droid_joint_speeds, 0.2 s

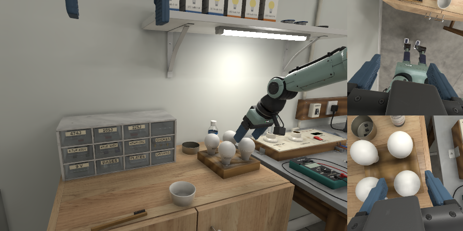R joints 13 40 7 66 -22 34 -5, 613 -309 124, 53 3 -85, 5 -100 0, 76. L joints -24 8 4 66 -22 109 20, 323 167 442, 0 0 -100, 0 -100 0, 94. Torso joints 317. Camera 46 206 380, 90 -36 -25, -36 -93 1

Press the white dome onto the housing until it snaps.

[0.03, 0.06, -0.02, 0.08, -0.01, -0.15, 0.00, 0.19, 0.00, 0.00, 0.00, 0.00, 0.00, 0.00, 0.00, 0.00, 0.000]
